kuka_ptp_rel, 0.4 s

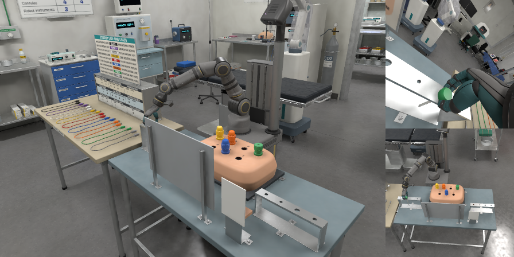R joints 8 20 -28 97 36 34 -42, 515 -229 163, 0 0 -100, 97 -26 0, 25, tips 13 18 105, 20 56 106, 5 56 106. Torso joints 472. Base. Camera 1272 984 757, -60 -69 -40, -74 67 -4

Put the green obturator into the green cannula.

PTP_REL {A1 -1.48, A2 -1.77, A3 -1.79, A4 -2.71, A5 -3.60, A6 3.90, A7 3.87}
GRIP(8.3)
SET_thumb({thumb_x 1.9, thumb_y 12.3, thumb_z -4.4})
SET_index({index_x -0.8, index_y -7.0, index_z -2.3})
SET_middle({middle_x 0.0, middle_y -5.1, middle_z -1.8})
